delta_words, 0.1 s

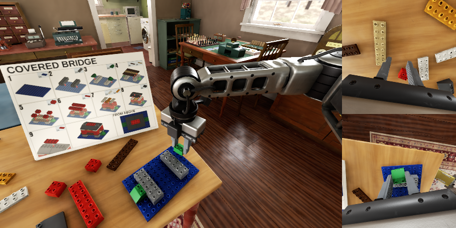R 30 343 279, 0 100 0, 78 0 -62, 30. L -572 349 67, 1 100 -1, 98 -1 18, 38. Base. Camera 406, 0 62 79, 100 0 0

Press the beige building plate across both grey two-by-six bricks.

R right 3 down 12 near 8 tipnear 1 cw 8 close 30 L left 48 down 8 away 4 tipaway 1 ccw 6 B500500500
